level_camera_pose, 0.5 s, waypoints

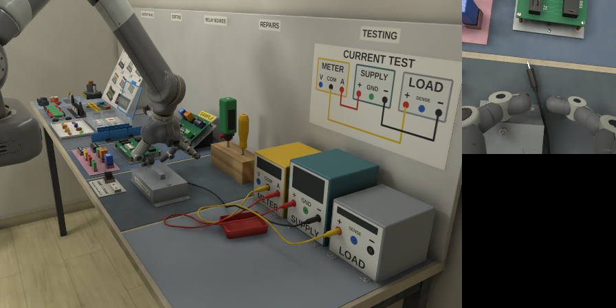R -228 471 1202, -20 90 38, 83 -5 56, 18, tips 0 -22 158, 30 125 157, 0 20 160, -30 125 157. Base. Camera 509, 0 35 94, 100 0 0
R443618551480590538583495556018t500500500i500500500m500500500r500500500 B500500500

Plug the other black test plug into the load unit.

R441625552494598519586495550019i500499500
